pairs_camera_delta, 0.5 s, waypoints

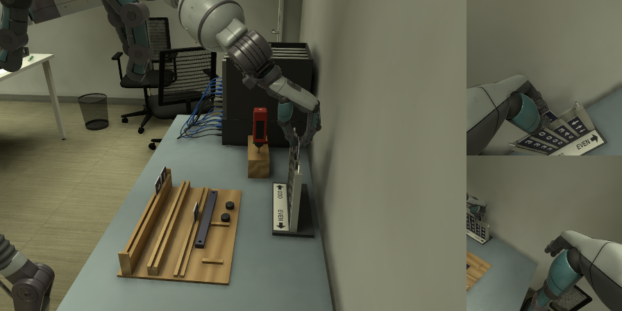R -170 -105 395, 0 88 47, 100 4 -7, 119, tips 21 -14 152, 30 130 154, 6 130 155. L 167 -39 953, 6 87 49, -99 1 12, 0, tips 21 -48 153, 30 -68 154, 6 -69 154. Base. Camera 1433, 0 -88 -47

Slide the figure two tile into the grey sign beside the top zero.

R: position x=+0 y=+0 z=+0 thumb thumb_x=+0 thumb_y=+0 thumb_z=+0 index index_x=+0 index_y=+0 index_z=+0 middle middle_x=+0 middle_y=+0 middle_z=+0 | L: position x=+0 y=+16 z=+10 rotation rx=+0.1 ry=+0.0 rz=+0.0 grip=-1 thumb thumb_x=+2 thumb_y=-13 thumb_z=-4 index index_x=+0 index_y=+9 index_z=-4 middle middle_x=+1 middle_y=+4 middle_z=-2 | base forward=+0 left=+0 turn_left=+0.0
